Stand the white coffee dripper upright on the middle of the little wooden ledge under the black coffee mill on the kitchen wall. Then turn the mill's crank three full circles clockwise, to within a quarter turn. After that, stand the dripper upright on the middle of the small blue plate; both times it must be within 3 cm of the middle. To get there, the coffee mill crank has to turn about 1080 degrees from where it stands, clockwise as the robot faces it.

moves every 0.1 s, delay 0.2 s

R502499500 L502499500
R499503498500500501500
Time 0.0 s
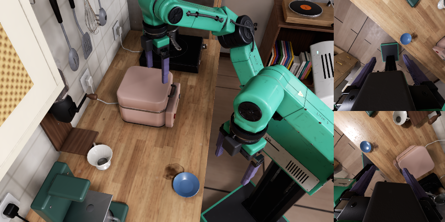C549 R492635404500600500445500583080e554610425 L539640324500600500445500583080e602614302

R495508495500500503496e496505507
R489516491500500506500e494510515
R482525486499501509496e492514518
R477532482499501512500e492514517
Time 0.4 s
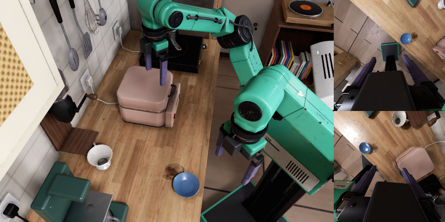C549 R490637403497600500445498583076e554611427 L539639324500600500445500583080e602614302

R473536479499501514497
R471539478499501514500 L502500499
R471539477499501514496e488515509
R471539477499501515500e486516507
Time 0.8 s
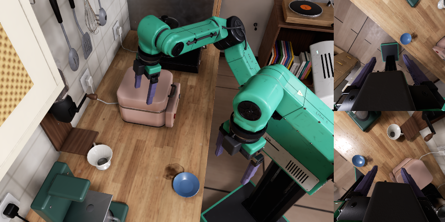C549 R477655394477597500448488584069e550617434 L539640324500600500445500583080e602614302

R470539478499500515496
R471539479499500515500
R471539478499501515496
R471539478499501516500
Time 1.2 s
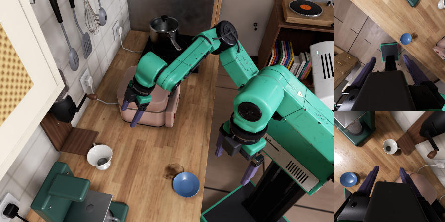C549 R465670385460592500451479585061e546621435 L539640324500600500445500583080e602614302

R472539479499501516497e482510488
R474540481498501516500e479517489
R476543483498500517497e479519487
R481542487499500517500e480520487
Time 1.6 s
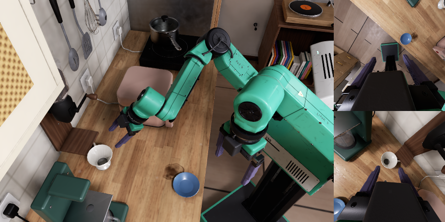C549 R452688376441580501459469586054e539624430 L539640324500600500445500583080e602614302

R487539490499500516500
R493531493498500514500
R497521497499499510500
R499511499499499506500
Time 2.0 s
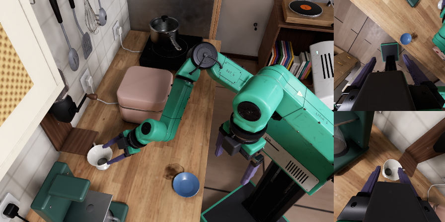C549 R444706370424565501468462587051e530632424 L539640324500600500445500583080e602614302

R500504500499500503503
R501500500500500501500
hold
R501498500500500500496
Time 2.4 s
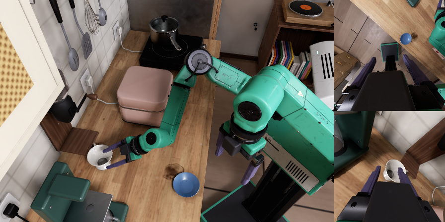C549 R443711370419559500471460587054e527638423 L539640324500600500445500583080e602614302

hold
hold
hold
R502499500
hold
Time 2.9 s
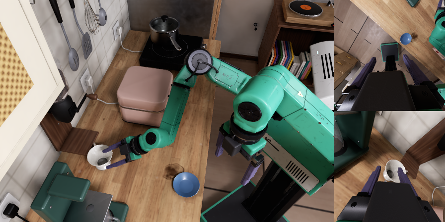C549 R443711370419559500471460587050e527638424 L539640324500600500445500583080e602614302

R503498500
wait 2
R501499500500500500496
R500503500
R499509500500500500486
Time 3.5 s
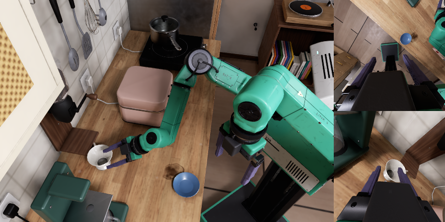C549 R443710370419559500471460587050e527638424 L539640324500600500445500583080e602614302

R496517500
R492522499500500500494
R487522499
R485518499
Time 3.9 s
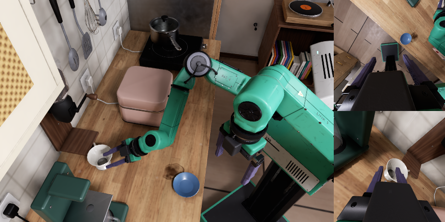C549 R442715370419559500471460587036e526640422 L539640324500600500445500583080e602614302

R488513499
R492507500
R496502500
R500499500500500500503
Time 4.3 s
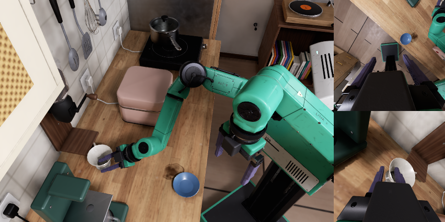C549 R435724370419559500471460587030e523646417 L539640324500600500445500583080e602614302

hold
R502498500500500501470
hold
R501499500500500500500
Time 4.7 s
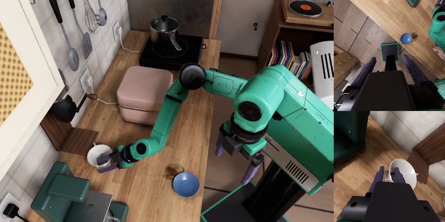C549 R434725370419559500471460587033e522647416 L539640324500600500445500583080e602614302

hold
R501499500
R501494500
R501485502
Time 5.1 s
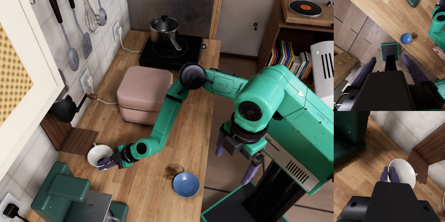C549 R434724370419559500471460587008e522646416 L540640324500600500445500583080e602614302

R500473505
R499464511
R494465523
R487472534e510490518
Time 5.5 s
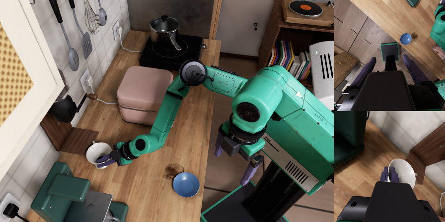C549 R433717371419559499470461587008e525641421 L539640324500600500445500583080e602614302

R474483534
R463493529
R460499519
R464501510
